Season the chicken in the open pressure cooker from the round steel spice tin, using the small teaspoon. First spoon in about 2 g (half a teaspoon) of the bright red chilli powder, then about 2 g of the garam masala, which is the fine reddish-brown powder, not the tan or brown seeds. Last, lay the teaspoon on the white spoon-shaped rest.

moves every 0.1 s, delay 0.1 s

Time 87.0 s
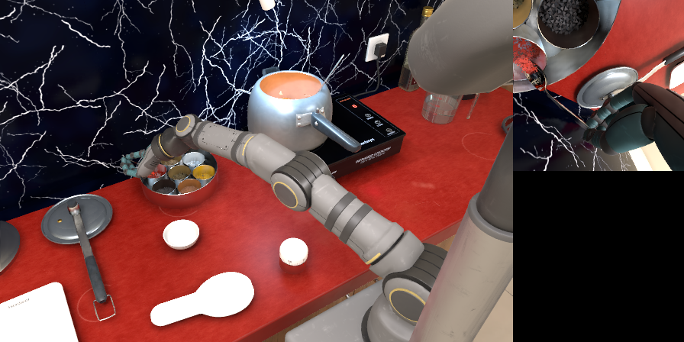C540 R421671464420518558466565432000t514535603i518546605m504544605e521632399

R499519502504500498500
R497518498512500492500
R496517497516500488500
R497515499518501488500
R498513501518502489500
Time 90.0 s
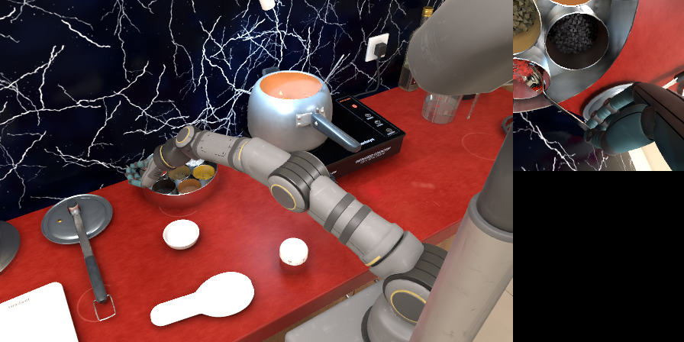C540 R422677463422519559470572437000t513535603i518545605m503545604e519629396

R498512501508501496500
R498513500515503493500
R499514501518506494500
R500511503519509498500
R501510503518510500500
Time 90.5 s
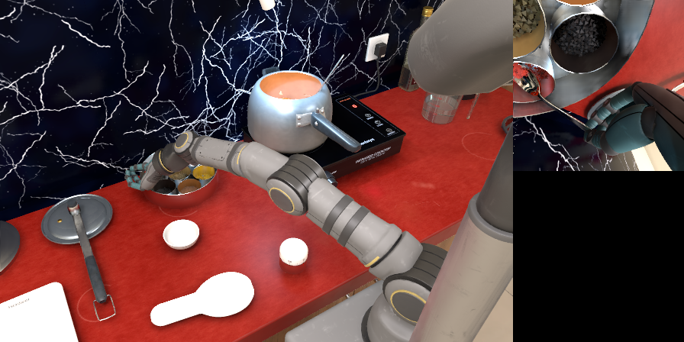C540 R421681464424515563470577444000t513535603i518545605m503545605e518631395

R501507501514505496500
R501503498509498489500
R500500495506492484500
R501499492506489483500
R502501491510489485500
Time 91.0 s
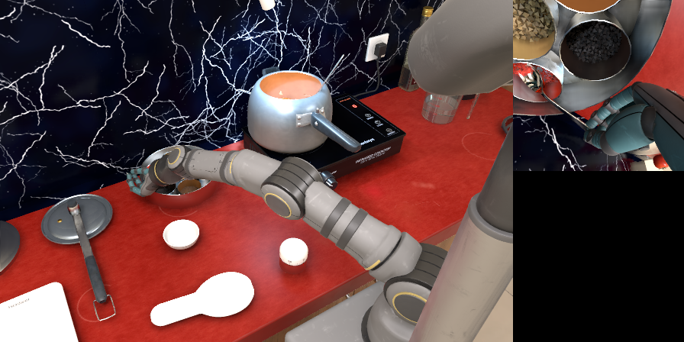C540 R421683464427509567476589461000t513535603i518545605m503545604e515629391

R503502490515491488500
R502502490518492490500
R502500491519493490500
R500495492516494489500
R498491493512496488500
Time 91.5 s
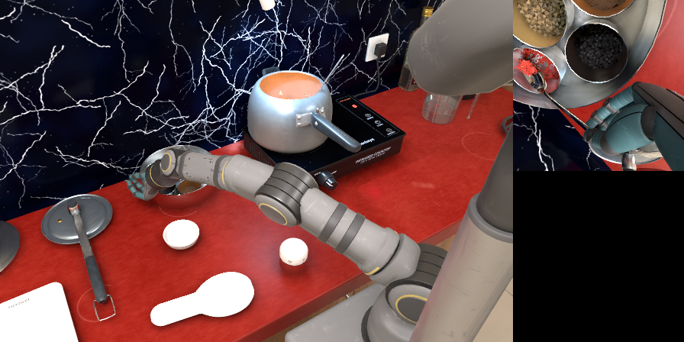C540 R421684460420511559497597478000t513535603i518546605m503544604e513628386

R498491495507498491500
R499494497
hold
hold
Rt501510497i499492497m500497499
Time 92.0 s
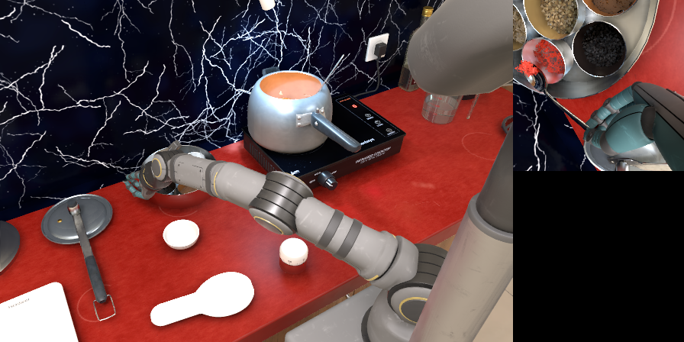C540 R421682457419514558509599488000t513535603i518546605m504544604e510628381

R501499501
hold
hold
hold
hold
